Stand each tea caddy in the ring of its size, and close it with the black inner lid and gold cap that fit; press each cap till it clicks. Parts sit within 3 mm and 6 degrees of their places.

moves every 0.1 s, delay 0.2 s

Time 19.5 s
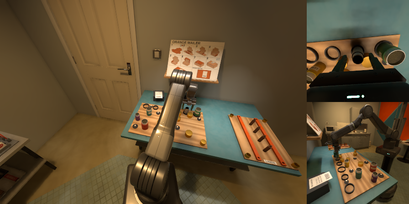C540 R575675436500600500597500475068e531566374

R459477497
R450489497
R448495497
R447498497
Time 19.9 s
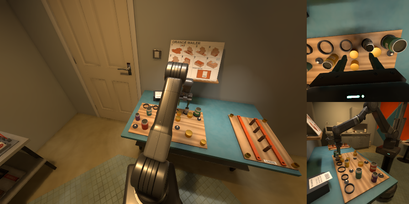C540 R560667436500600500597500475068e521555370

R447499497
R447499497
R447499496
R448499496
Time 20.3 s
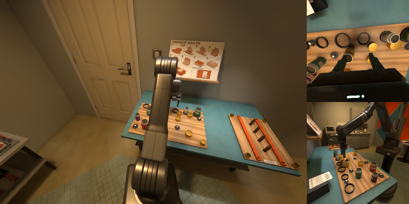C540 R537667435500600500597500475068e509549369

R448499497
R448500497
R447501497
R448502497
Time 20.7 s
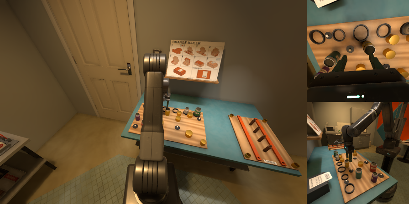C540 R514667434500600500597500475068e496546368

R450503497
R458505497
R470507497
R484506498
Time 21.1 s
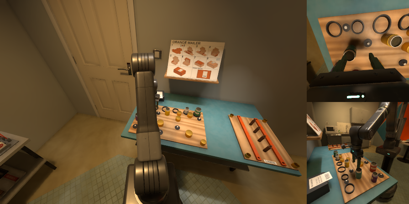C540 R493669434500600500597500475068e485546367

R494503499
hold
hold
hold
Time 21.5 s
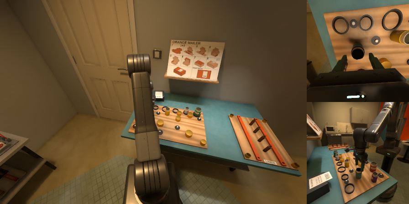C540 R488670433500600500597500475068e482547368

hold
hold
R501499500
hold
R501500499
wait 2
R500509499
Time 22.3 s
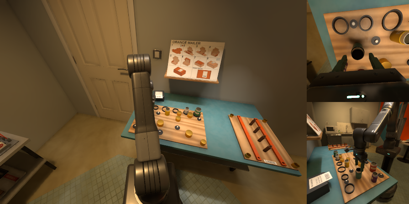C540 R489671434500600500597500475068e482547368

R500520499
R500524499
R500522499
R501517499
R501511499
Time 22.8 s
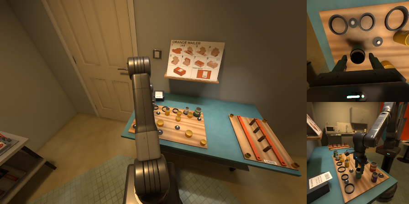C540 R489680433500600500597500475068e482552372

R500504499
R500501499
hold
hold
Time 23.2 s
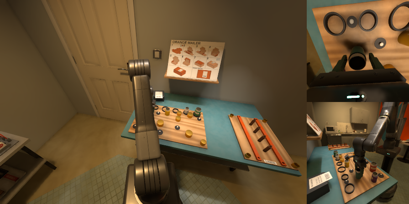C540 R489683433500600500597500475068e481554373

R500499499500500500460
R500499499500500500460
R500499499500500500460
hold
R500499499500500500460
R500499499500500500490
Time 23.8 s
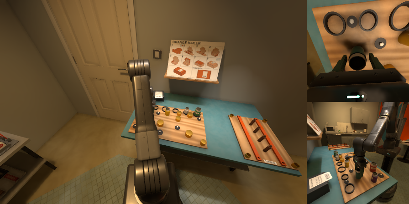C540 R489683433500600500597500475049e481554373

R500498500500500500490
R499492503500500500490
R497485510
R492483525
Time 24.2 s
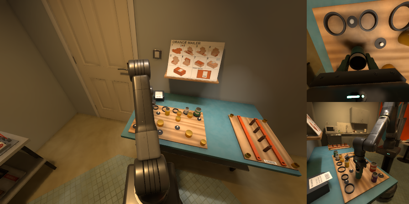C540 R488681435500600499597500475048e481554373

R488485539
R485490547
R485494547501500500500
R488501535
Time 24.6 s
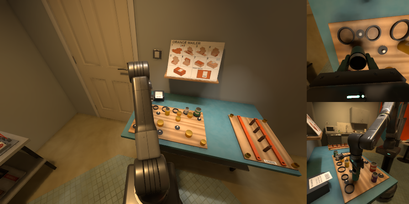C540 R484676450500600499597500475048e479560377

R493506522
R497505510
hold
hold
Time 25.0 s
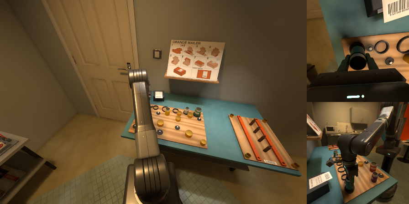C540 R480678461500600500597500475048e478570382

hold
R500502499
R500506500
R500508500
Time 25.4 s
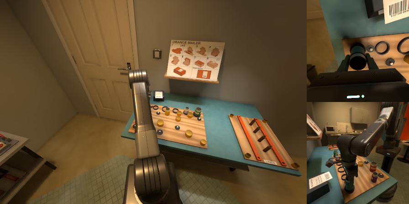C540 R480679461500600500597500475048e478570382

R500508499
R501508499
R501507499
hold
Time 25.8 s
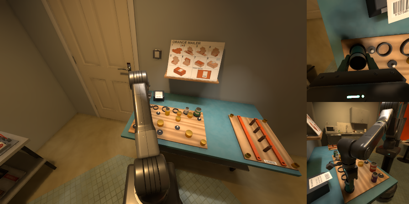C540 R480682461500600500597500475048e477573383

hold
R500499499500500500515
hold
hold
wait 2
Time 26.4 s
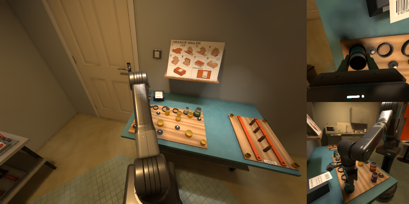C540 R480683461500600500597500475063e477574383

hold
R500498499
R500491499
R500483497
R498473491
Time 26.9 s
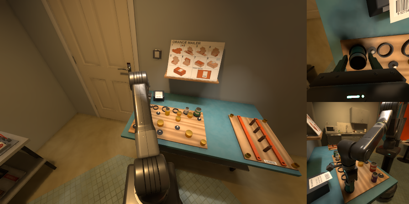C540 R480682461500600500597500475063e477573383

R495467484
R490471473
R486481462
R484489457
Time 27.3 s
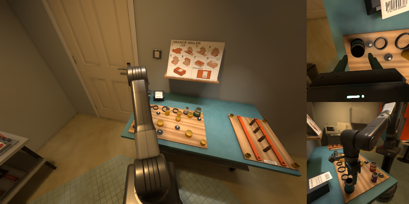C540 R477669452500600500597500475063e476560376

R483495456
R483499455
R483500455
R484502457
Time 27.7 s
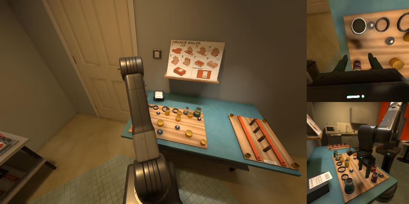C540 R470667435500600500597500475063e472547366

R486505461
R490509472
R495510483
R498507492
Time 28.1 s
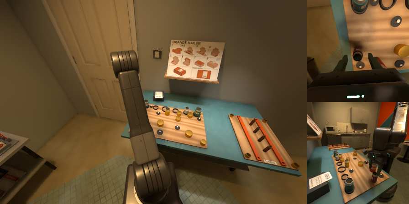C540 R464670419500600500597500475063e468541359

hold
hold
hold
R501509500
R501518500
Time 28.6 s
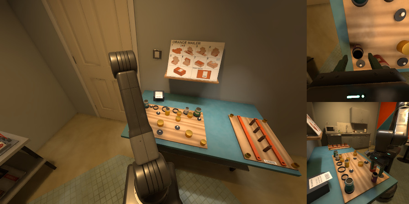C540 R463672418500600500597500475063e468541359

R500522500
R500520499
R500515499
R501509499
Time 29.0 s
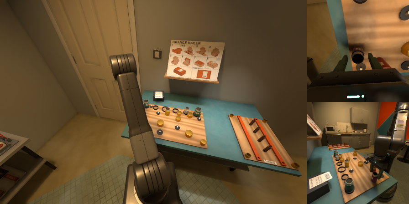C540 R463681418500600500597500475063e466547363

R501504499
hold
hold
hold
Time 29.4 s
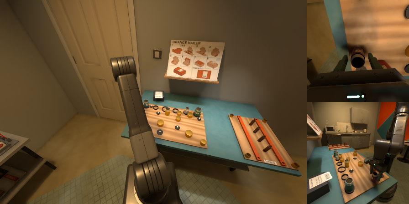C540 R463683418500600500597500475063e465549365

R500499499500500500460
R500499499500500500460
R500499500500500500460
hold
R501499499500500500460
R501499499500500500460
hold
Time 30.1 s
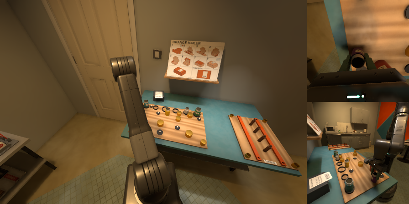C540 R463683418500600499597500475040e465549365

hold
R502496500
R504491502
R511487509
R521487518
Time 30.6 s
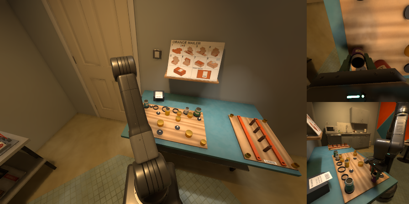C540 R464682419500600500597500475040e466548364

R530490526
R534492530
R536493531
R536495531501500500500
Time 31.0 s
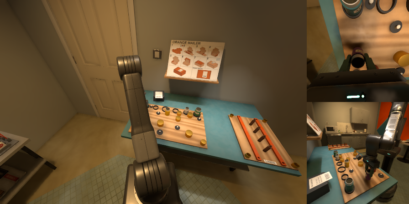C540 R477677431500600499597500475040e474549368

R536496532
R536497532
R535498531
R534500530
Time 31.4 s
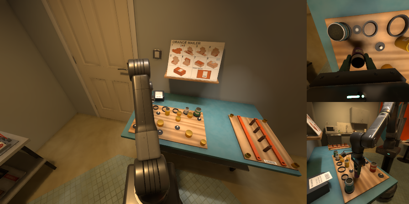C540 R491676443500600500597500475040e484555374

R529503525
R520506517
R510505509
hold
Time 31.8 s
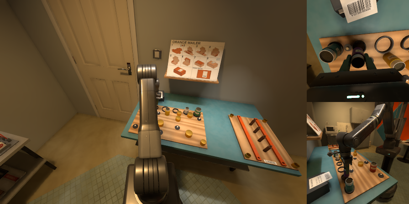C540 R504677454500600500597500475040e490564380

hold
R500499499
hold
R500501500
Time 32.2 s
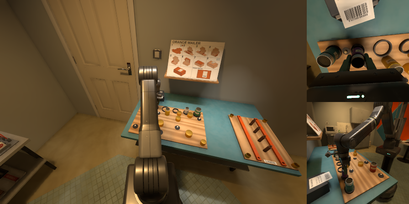C540 R505678455500600500597500475040e491565380

R499503500
R499506499
R500508499
R500509499
R500508499
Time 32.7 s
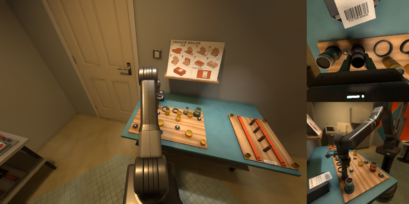C540 R504680455500600500597500475040e491567381

R500505499
hold
hold
R500500499500500500536
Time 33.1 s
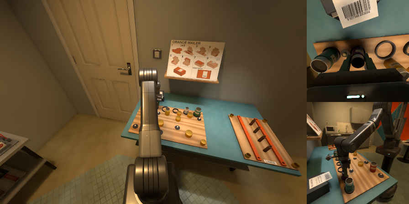C540 R504683455500600500597500475040e491568382

hold
hold
hold
hold
hold
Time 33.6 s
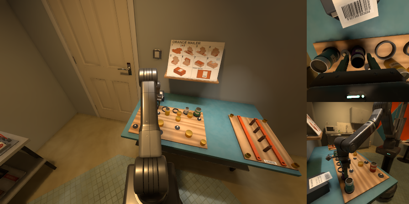C540 R504684455500600500597500475076e491569382

R500495499
R500488498
R497482491
R491481478
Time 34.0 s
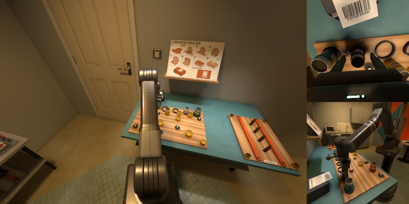C540 R504681455500600500597500475076e491567381

R486483466
R484486458
R483489455
R483491454
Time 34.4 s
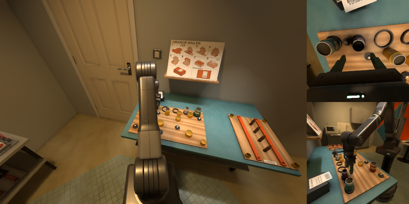C540 R498674439500600500597500475076e488554373

R482491454
R483491454
R483491454
R483492454
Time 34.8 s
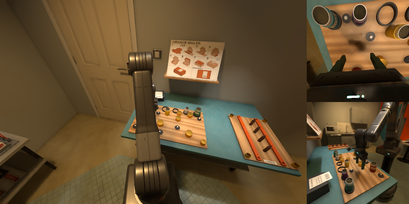C540 R491671422500600500597500475076e483541363

R482494455
R483496456
R486499463
R491502474
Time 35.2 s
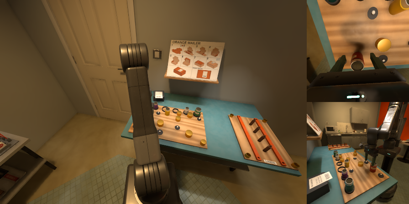C540 R484668403500600500597500475076e479532352

R495504486
R498502494
hold
hold
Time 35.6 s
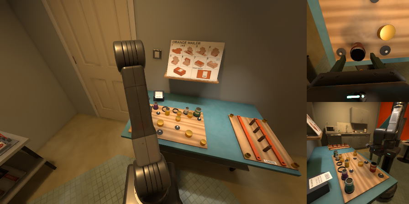C540 R481669396500600500597500475076e477531349

hold
R501510498
R501521498
R500525499
R500523499
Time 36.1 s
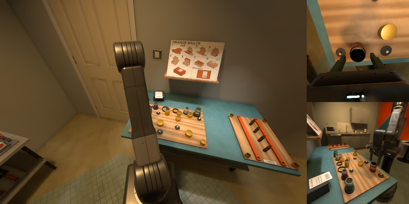C540 R481674396500600500597500475076e476533353

R500517499
R501511499
R500505499
hold
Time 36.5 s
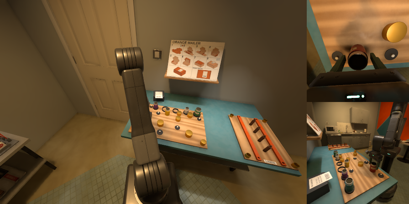C540 R481682395500600500597500475076e474539358

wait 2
R501499499500500500460
R501499499500500500460
R500500499500500500460
R500500499
R500499499500500500460
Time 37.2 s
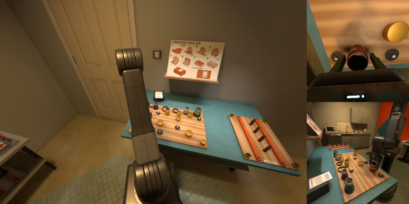C540 R481682395500600500597500475076e474539359

R501499499500500500490
R502495501500500500490
R505489505500500500490
R512483513
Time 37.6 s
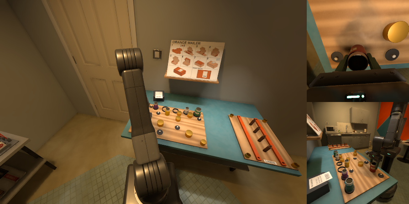C540 R481682395500600500597500475057e474539358

R522479524
R529479532
R532480536
R533481536
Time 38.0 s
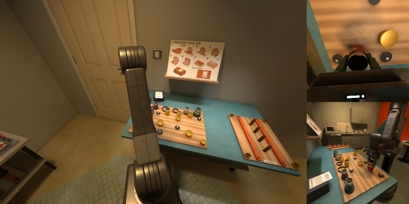C540 R489674405500600499597500475057e482536358

R534482537
R534483537
R533483537
R533483537
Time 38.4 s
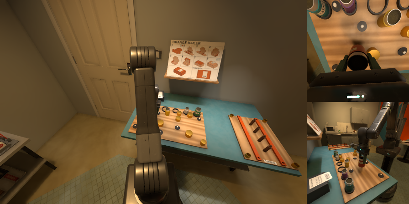C540 R502667420500600499597500475057e491539361

R533484537
R532484536
R530484534
R526493528
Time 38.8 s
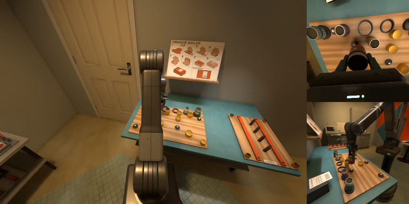C540 R519659438500600499597500475057e499545367

R519508520
R512525513
R506538508
R503540504
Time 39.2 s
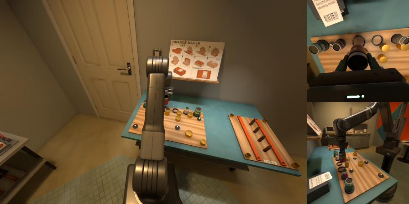C540 R527661447500600499597500475056e503554373

R501532501
R500518499
R500507498
hold
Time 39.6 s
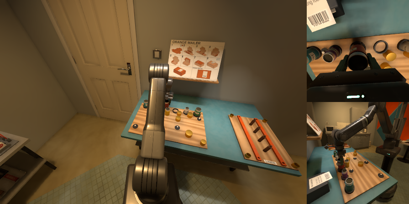C540 R529676449500600499597500475056e504562378

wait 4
R499498499
hold
hold
R499499499
hold
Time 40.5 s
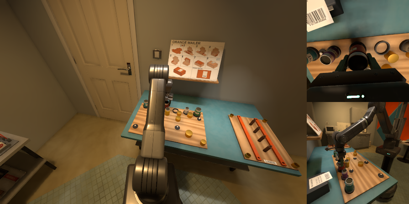C540 R528677449500600500597500475056e504562379

hold
R500502500
R499505500
R499508499
R499509499
R500508499
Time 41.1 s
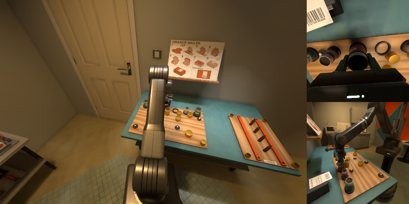C540 R528680449500600499597500475056e504564379

R500506499
hold
hold
hold
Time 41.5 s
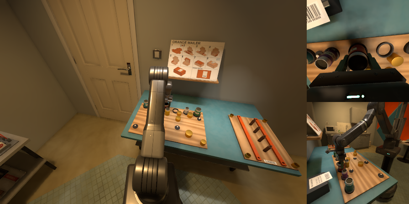C540 R528683449500600500597500475056e504566380

R500500499500500500514
hold
hold
hold
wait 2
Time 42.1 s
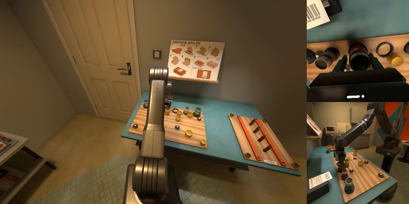C540 R528683449500600500597500475070e505566380

R499495499
R499488499
R500478498
R500468495
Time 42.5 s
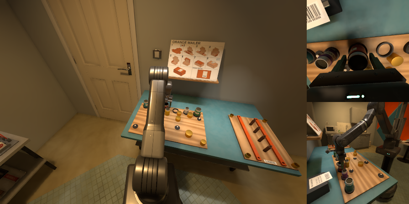C540 R528681449500600500597500475070e504565380

R502467488
R503475480
R505487473
R505497469
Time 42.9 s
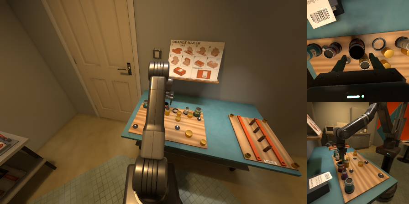C540 R529669444500600500597500475070e504554374

R505504473
R503509483
R501510492
R499505497500500500500
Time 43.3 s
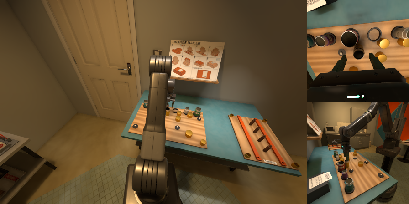C540 R531670433500600500597500475070e506549369

hold
hold
hold
R500509500
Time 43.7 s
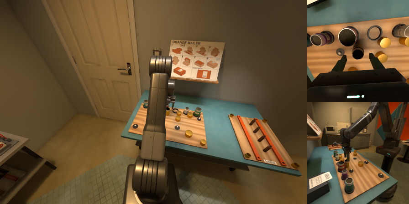C540 R531671433500600500597500475070e506549370

R500519500
R500523499
R500521499
R500516499
R500510499
